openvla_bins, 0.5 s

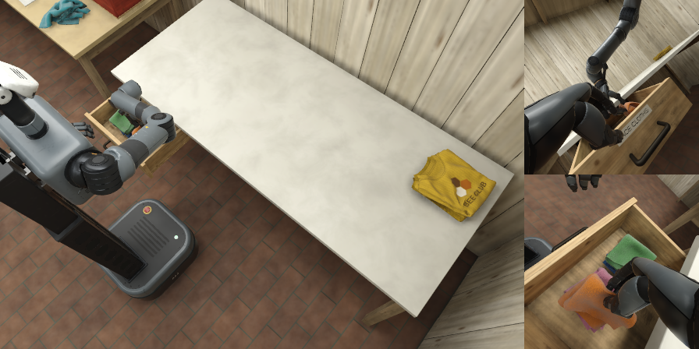R -550 -221 1763, 38 67 64, -75 -19 64, 6, tips 18 37 122, 25 60 124, 6 59 124, -13 54 121. L -762 -160 1696, 65 10 75, -67 54 51, 32, tips 17 -22 123, 26 -70 125, 6 -71 125, -15 -71 121. Base. Camera 2230, -4 -44 -90

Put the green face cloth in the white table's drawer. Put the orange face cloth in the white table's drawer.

117 129 155 149 108 137 0 128 128 128 128 127 128 128 128 128 128 128 128 128 128 128 128 128 128 85 128 128 128 128 128 128 128 128 128 128 128 128 128 128 128
